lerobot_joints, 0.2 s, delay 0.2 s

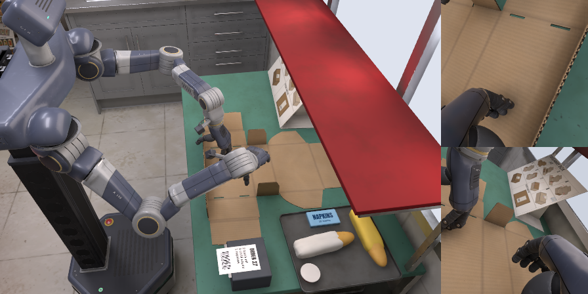R joints 26 53 -28 72 60 -87 -48, 600 -164 119, 11 11 -99, 49 86 15, 76, tips 15 2 127, 21 92 126, 4 93 125, -12 92 122, -27 94 107. L joints 13 77 -86 74 73 -85 29, 478 14 44, -43 26 -86, -74 44 50, 96, tips 16 8 123, 21 -106 124, 4 -104 124, -12 -106 122, -28 -105 102. Torso joints 581. Base. Camera 424 -879 982, 7 69 -72, 99 -12 -1
{"right_j1.pos": 26.4, "right_j2.pos": 53.1, "right_j3.pos": -28.5, "right_j4.pos": 71.6, "right_j5.pos": 60.5, "right_j6.pos": -87.3, "right_j7.pos": -48.1, "right_grip.pos": 79, "right_thumb_x.pos": 15.2, "right_thumb_y.pos": 2.0, "right_thumb_z.pos": 126.6, "right_index_x.pos": 20.7, "right_index_y.pos": 91.7, "right_index_z.pos": 125.6, "right_middle_x.pos": 3.9, "right_middle_y.pos": 93.3, "right_middle_z.pos": 125.5, "right_ring_x.pos": -12.4, "right_ring_y.pos": 92.4, "right_ring_z.pos": 121.6, "right_little_x.pos": -27.5, "right_little_y.pos": 93.9, "right_little_z.pos": 107.4, "left_j1.pos": 12.6, "left_j2.pos": 77.0, "left_j3.pos": -85.8, "left_j4.pos": 73.6, "left_j5.pos": 72.9, "left_j6.pos": -84.6, "left_j7.pos": 29.5, "left_grip.pos": 100, "left_thumb_x.pos": 15.6, "left_thumb_y.pos": 8.4, "left_thumb_z.pos": 123.0, "left_index_x.pos": 21.1, "left_index_y.pos": -105.7, "left_index_z.pos": 124.2, "left_middle_x.pos": 4.0, "left_middle_y.pos": -103.5, "left_middle_z.pos": 124.4, "left_ring_x.pos": -12.5, "left_ring_y.pos": -106.5, "left_ring_z.pos": 121.8, "left_little_x.pos": -27.9, "left_little_y.pos": -104.5, "left_little_z.pos": 102.1, "t1.pos": 581.3, "forward.pos": 0.0, "left.pos": 0.0, "turn_left.pos": 0.0}

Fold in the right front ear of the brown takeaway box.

{"right_j1.pos": 39.7, "right_j2.pos": 32.8, "right_j3.pos": -27.7, "right_j4.pos": 104.6, "right_j5.pos": 56.1, "right_j6.pos": -93.1, "right_j7.pos": -44.4, "right_grip.pos": 73, "right_thumb_x.pos": 15.3, "right_thumb_y.pos": 2.4, "right_thumb_z.pos": 125.0, "right_index_x.pos": 20.6, "right_index_y.pos": 88.4, "right_index_z.pos": 125.7, "right_middle_x.pos": 3.9, "right_middle_y.pos": 88.5, "right_middle_z.pos": 125.5, "right_ring_x.pos": -12.5, "right_ring_y.pos": 88.9, "right_ring_z.pos": 121.6, "right_little_x.pos": -27.2, "right_little_y.pos": 91.0, "right_little_z.pos": 109.2, "left_j1.pos": 11.2, "left_j2.pos": 76.1, "left_j3.pos": -86.5, "left_j4.pos": 70.1, "left_j5.pos": 74.0, "left_j6.pos": -85.2, "left_j7.pos": 27.6, "left_grip.pos": 100, "left_thumb_x.pos": 15.2, "left_thumb_y.pos": 7.1, "left_thumb_z.pos": 123.6, "left_index_x.pos": 22.1, "left_index_y.pos": -116.4, "left_index_z.pos": 119.3, "left_middle_x.pos": 2.8, "left_middle_y.pos": -129.5, "left_middle_z.pos": 118.6, "left_ring_x.pos": -12.4, "left_ring_y.pos": -107.3, "left_ring_z.pos": 122.2, "left_little_x.pos": -27.6, "left_little_y.pos": -104.5, "left_little_z.pos": 102.2, "t1.pos": 580.0, "forward.pos": 0.0, "left.pos": 0.0, "turn_left.pos": 0.0}
